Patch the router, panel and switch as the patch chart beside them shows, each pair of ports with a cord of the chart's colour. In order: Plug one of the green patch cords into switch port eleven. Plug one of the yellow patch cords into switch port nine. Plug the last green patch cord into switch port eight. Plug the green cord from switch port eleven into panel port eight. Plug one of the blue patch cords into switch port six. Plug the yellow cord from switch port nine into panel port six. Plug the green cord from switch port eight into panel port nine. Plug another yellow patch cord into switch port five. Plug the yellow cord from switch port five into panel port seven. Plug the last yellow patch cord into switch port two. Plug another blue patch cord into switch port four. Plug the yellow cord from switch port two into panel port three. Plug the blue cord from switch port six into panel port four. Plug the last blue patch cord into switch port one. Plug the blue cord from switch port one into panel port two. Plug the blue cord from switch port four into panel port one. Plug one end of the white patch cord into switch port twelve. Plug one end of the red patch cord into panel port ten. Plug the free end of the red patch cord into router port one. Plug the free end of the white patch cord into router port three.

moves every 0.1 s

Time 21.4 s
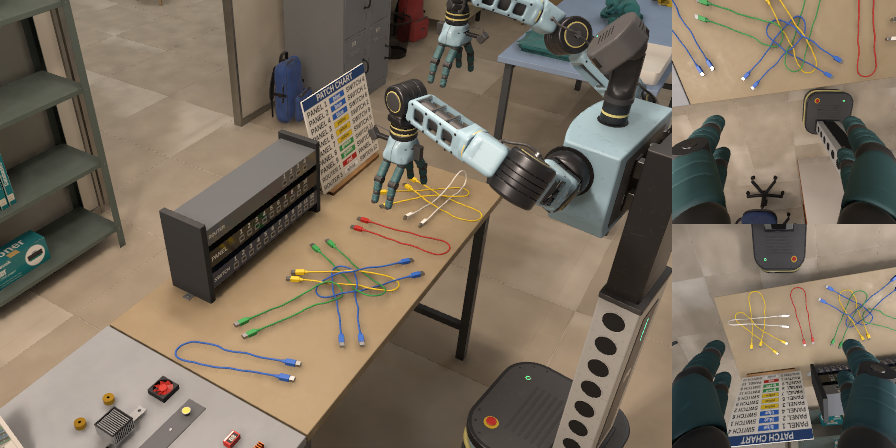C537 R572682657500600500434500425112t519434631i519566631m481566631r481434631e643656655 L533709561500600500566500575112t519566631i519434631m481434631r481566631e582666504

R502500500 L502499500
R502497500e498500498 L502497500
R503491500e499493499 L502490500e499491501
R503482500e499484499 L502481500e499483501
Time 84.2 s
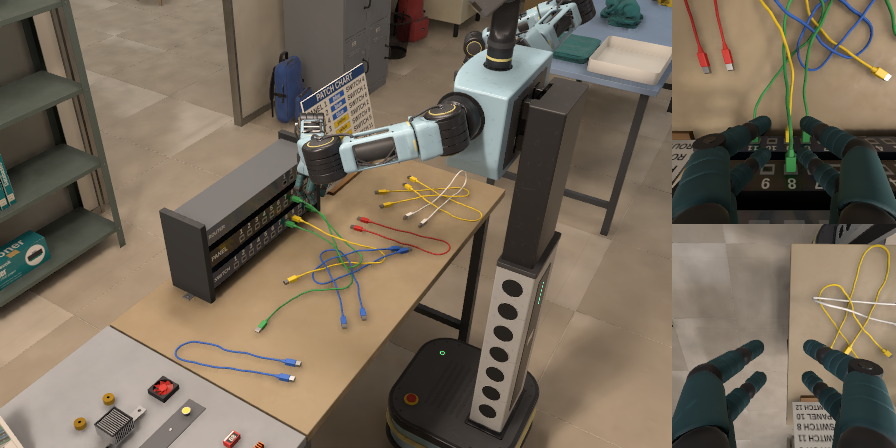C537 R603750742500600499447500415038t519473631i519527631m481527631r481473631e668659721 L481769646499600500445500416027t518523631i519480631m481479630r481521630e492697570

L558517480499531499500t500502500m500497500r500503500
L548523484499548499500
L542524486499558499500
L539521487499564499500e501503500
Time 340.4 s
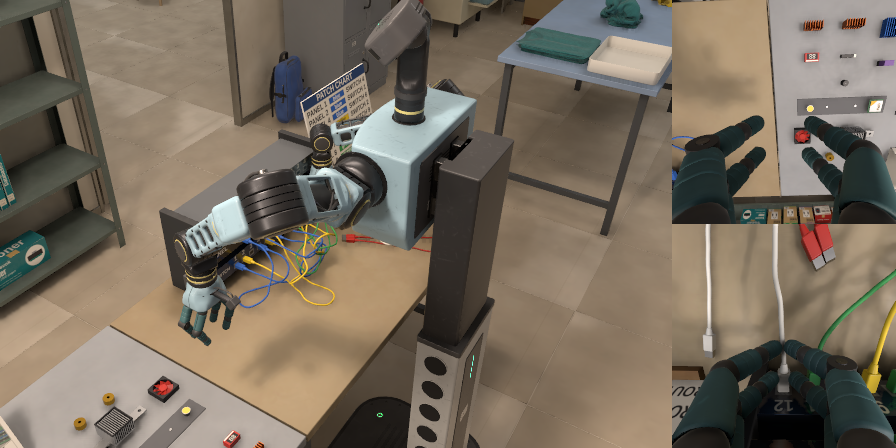C537 R487792668500600500448500415001t518491631i519508631m481512630r481487631e561715667 L432752494500600500442500419038t518527631i519473631m481473631r481527631e474647453

R532454472500498501500t500487501i500515501m500511501r500490501
R540457466500487501500t500494501i500509501m500507501r500494501
R543467463500473500500i500503500
R541490464500458499500
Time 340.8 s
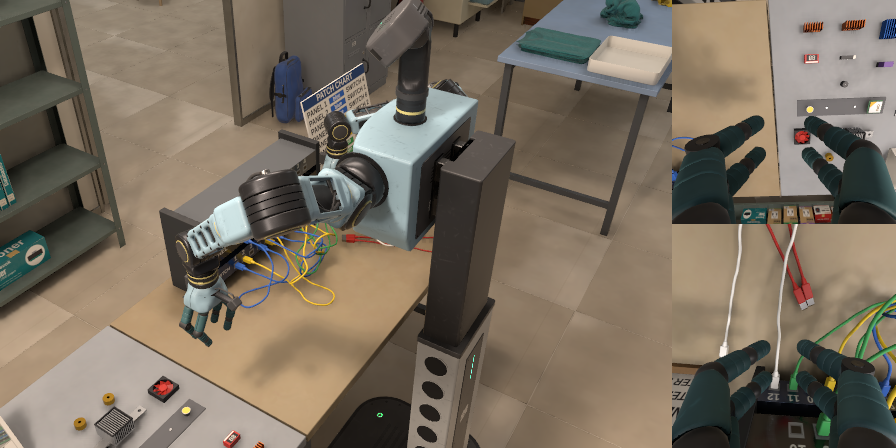C537 R497777659499600501455500411025t518479631i519520631m481520631r481480631e573707670 L433752494500600500442500419038t518527631i519473631m481473631r481527631e474647453

R539512464500448498500
R538528465499442498500
R537535466499441499500
R536539468499445500500
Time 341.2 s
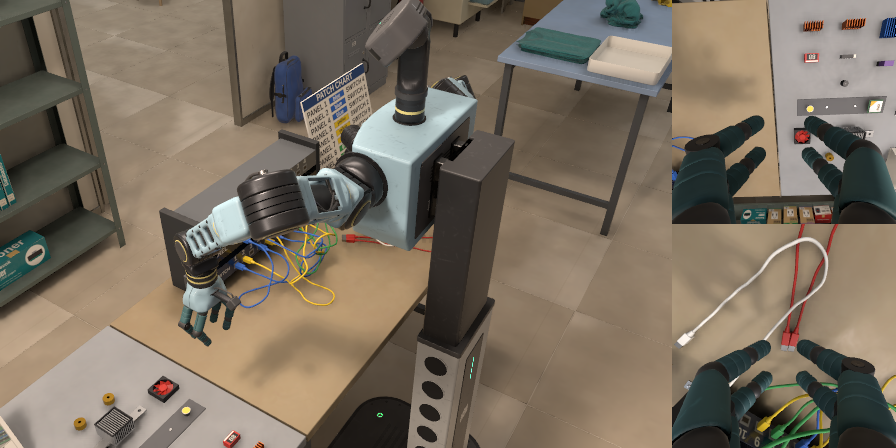C537 R512783646500600501523501403025t518480631i519520631m481521631r481480631e580704670 L432752494500600500442500419038t518527631i519473631m481473631r481527631e474647453

R532541470499452500500
R525537477500468500500
R517531485500483500500
R509520492
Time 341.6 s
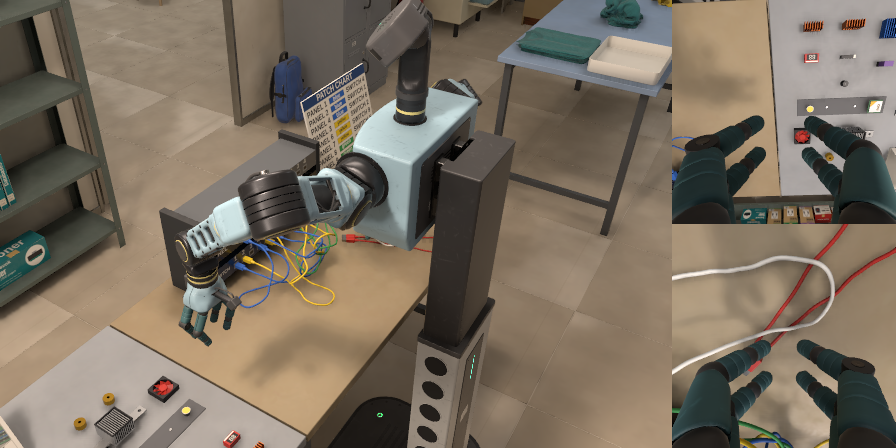C537 R521796637500600500563500422025t518480631i519520631m481521631r481480631e582707668 L432752494500600500442500419038t518527631i519473631m481473631r481527631e474647453

hold
hold
hold
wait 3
R501499501
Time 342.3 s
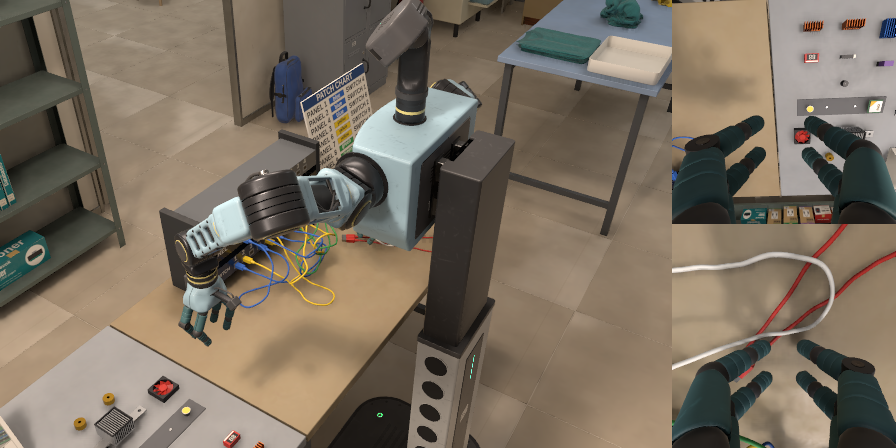C537 R522798636500600500564500423025t518480631i519520631m481521631r481480631e582708667 L432752494500600500442500419038t518527631i519473631m481473631r481527631e474647453

hold
hold
hold
R495502498500494500500t500494500i500506500m500506500r500494500
R489505496500487500500t500493500i500507500r500493500
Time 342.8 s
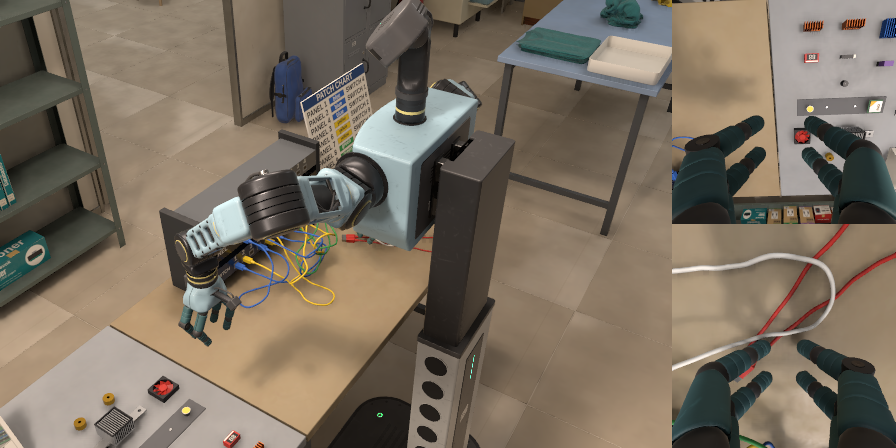C537 R521798636500600500565500424026t518479631i519521631m481521631r481479631e582708667 L432752494500600500442500419038t518527631i519473631m481473631r481527631e474647453

R490507496500484500500m500506500
R496509498500486500500
R501510500500491500500
R503510500
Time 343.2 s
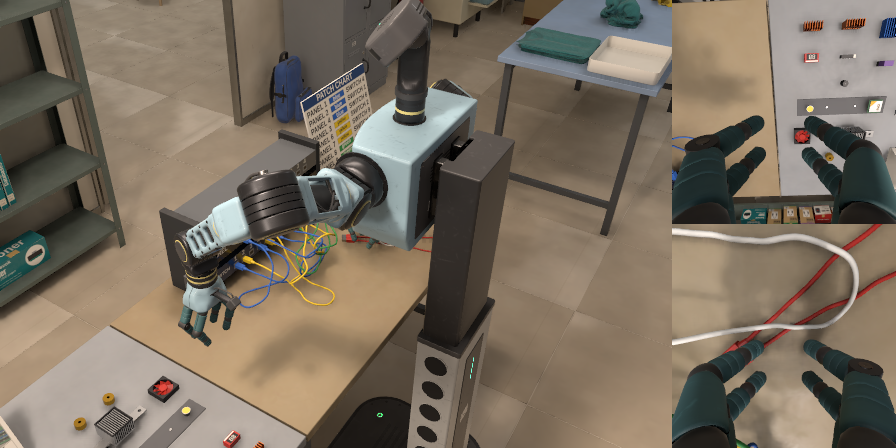C537 R519801636500600500577500436038t518473631i519527631m481527631r481473631e579711667 L432752494500600500442500419038t518527631i519473631m481473631r481527631e474647453

R502509500
R501508499
R500507498
R500506496500499500500
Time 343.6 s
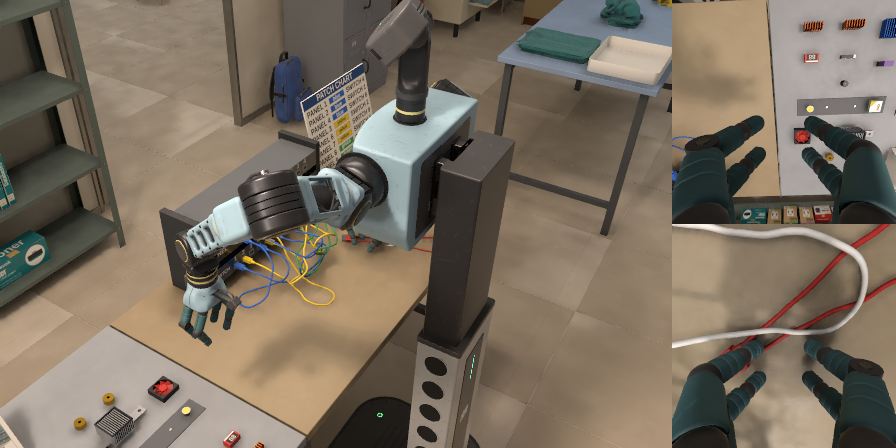C537 R519804635500600500577500437039t518473631i519527631m481527631r481473631e579713666 L432752494500600500442500419038t518527631i519473631m481473631r481527631e474647453

R501504492500497500500
R502502488500494500500
R504500480500489500500
R506500472500484500500
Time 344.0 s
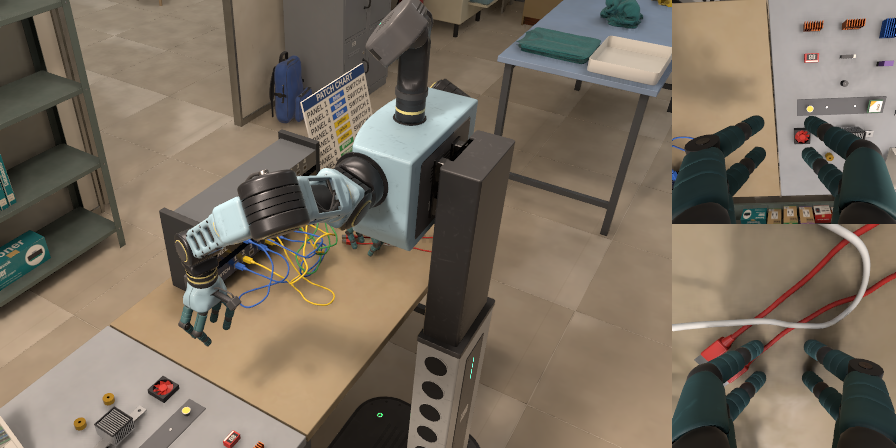C537 R519805632500600500581500442039t518472631i519527631m481527631r481473631e578715665 L432752494500600500442500419038t518527631i519473631m481473631r481527631e474647453

R509500465500479500500e493509497
R512500461500476500500t501501499
R515500460500474500500
R518500460500473500500
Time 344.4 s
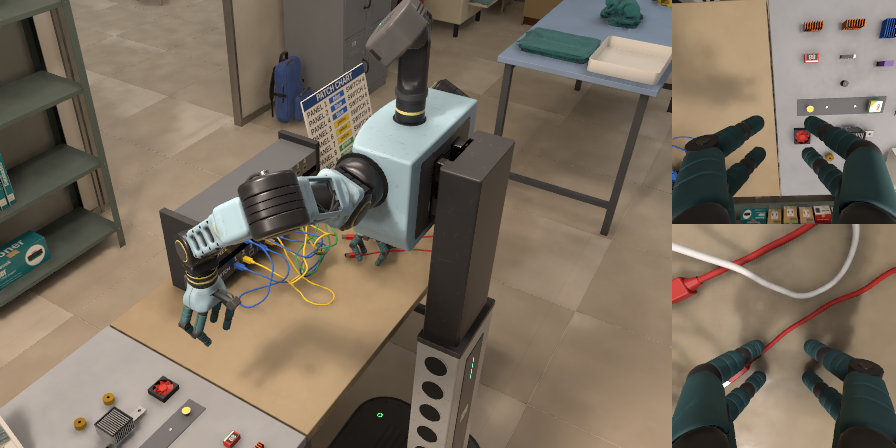C537 R523805619500600500594500466038t519473631i519527631m481527631r481473631e576718664 L432752494500600500442500419038t518527631i519473631m481473631r481527631e474647453

R521500461500473500500
R523500463499474500500
R524500467499476500500
R523500471499478500500t500500501
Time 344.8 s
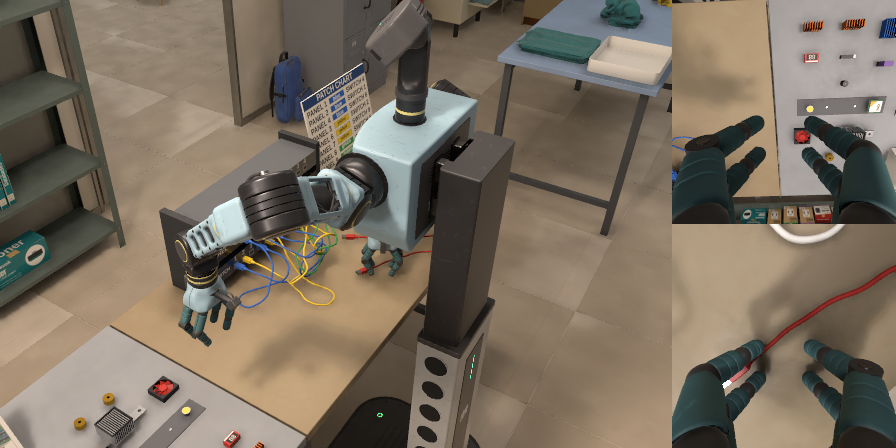C537 R530805606500600500600500497038t519473630i519527631m481527631r481473631e575722661 L432752494500600500442500419038t518527631i519473631m481473631r481527631e474647453

R520500478500482500500
R516500484500486500500
R509498492500491500500t499499500
R503494499
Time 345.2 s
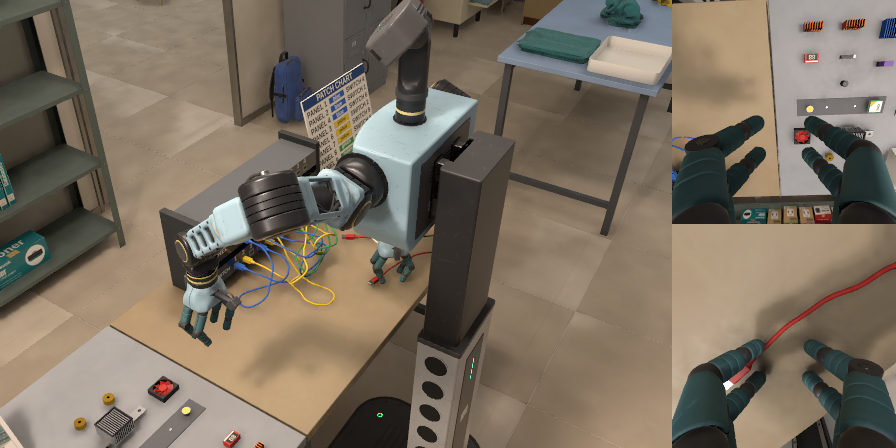C537 R535805600500600500599500515038t519473631i519527631m481527631r481473631e575724660 L432752494500600500442500419038t518527631i519473631m481473631r481527631e474647453

R499484503
R495475505500503500500
R489471507500515500500
R484472510500530500500
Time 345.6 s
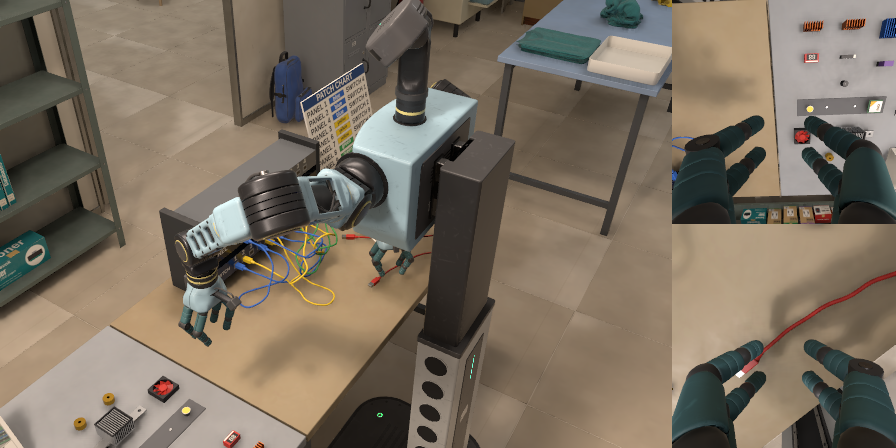C537 R534798601500600500599500512039t518472631i519527631m481527631r481473631e575721662 L432752494500600500442500419038t518527631i519473631m481473631r481527631e474647453

R480476512500545500500
R480480513500553500500
R480483513500558500500t500501500
R479485513500559500500
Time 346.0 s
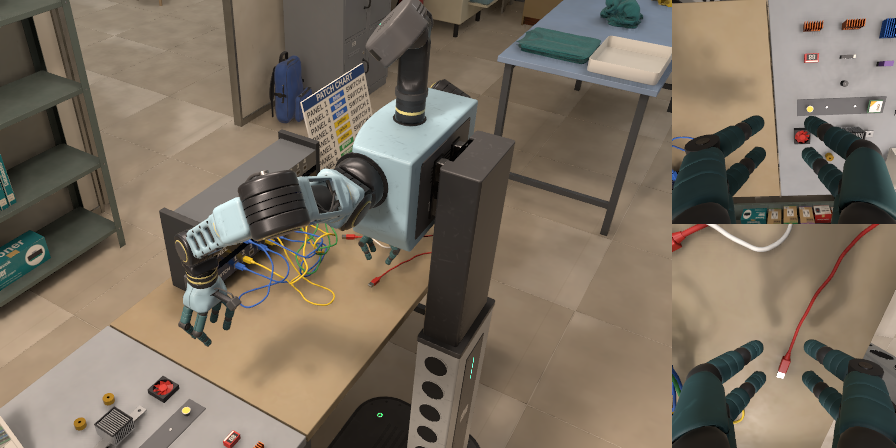C537 R528791605500600500593500463039t518472631i519527631m481527631r481473631e576721662 L432752494500600500442500419038t518527631i519473631m481473631r481527631e474647453

R479485513500559500500
R478485514500556500500
R479485514500542500500
R480487512500527500500
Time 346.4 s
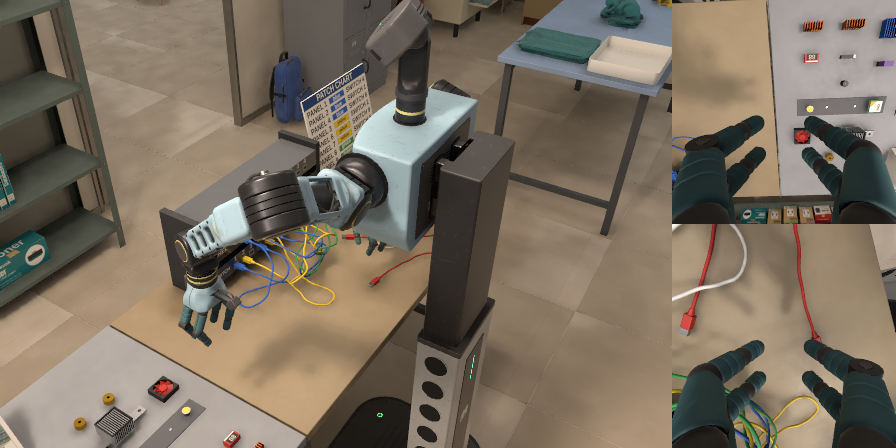C537 R520786609500600500548499412038t518473631i519527631m481527631r481473631e575722661 L432752494500600500442500419038t518527631i519473631m481473631r481527631e474647453

R486491509
hold
hold
R501499500501500501500
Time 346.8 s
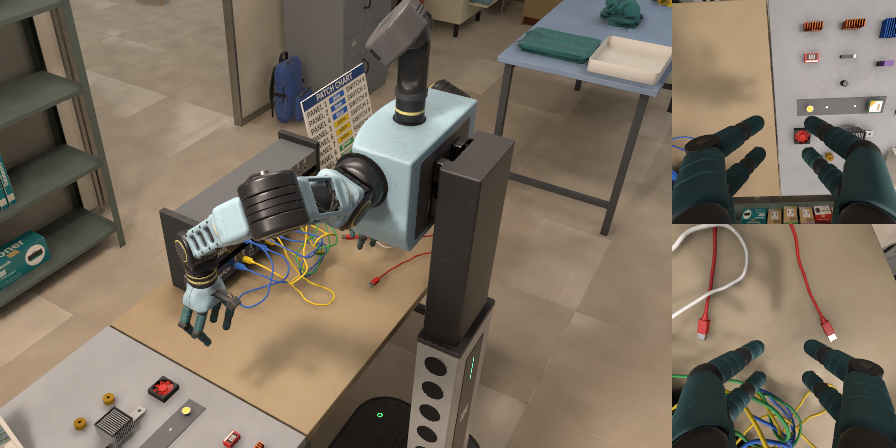C537 R515783612501600499533499406038t518473631i519527631m481527631r481473631e574723661 L432752494500600500442500419038t518527631i519473631m481473631r481527631e474647453

hold
hold
hold
hold
L502500504502500500500
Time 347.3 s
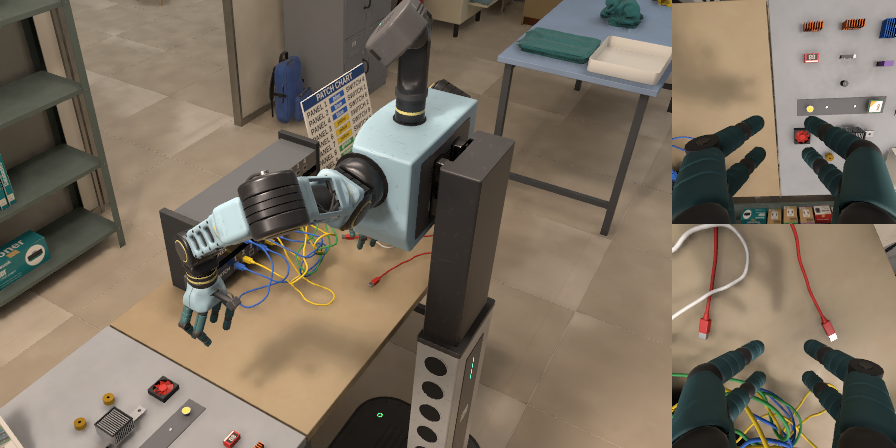C537 R515783612500600500533500406038t518473631i519527631m481527631r481473631e574723661 L432752494500600500442500419038t518527631i519473631m481473631r481527631e474647453

L504500512507500499500
L506500524514501499500
L507498538521502499500e503507494
L505494551529502501500e503510493
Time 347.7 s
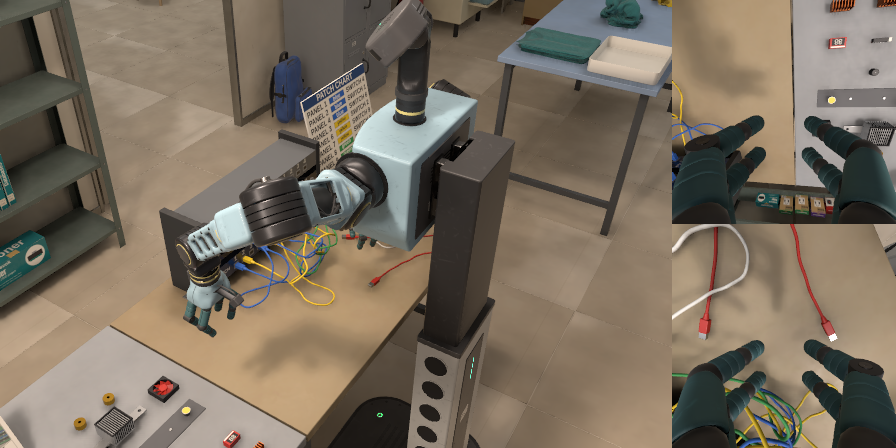C537 R515783612500600500533500406038t518473631i519527631m481527631r481473631e574723661 L434752504502598518440515421038t518527631i519473631m481473631r481527631e475649452

L501487562535500504500e504513492
L493478569540497508500e505517490
L483469569543493512500e505521489
L471462563542487517500e504524488
